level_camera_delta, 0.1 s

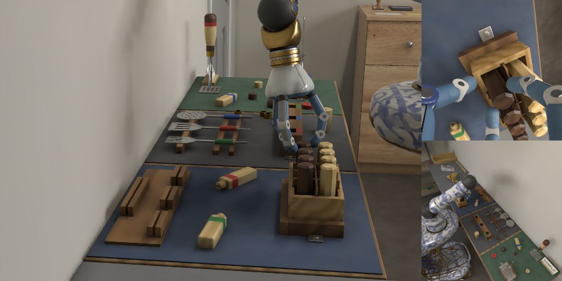R 167 401 1193, 17 96 -22, 51 -28 -81, 41, tips 0 -29 147, 24 15 146, -24 15 146. Base. Camera 512, 0 32 95, 100 0 0

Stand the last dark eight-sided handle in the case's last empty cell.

R506474505502500501501t500500500i500500500m500500500 B500500500
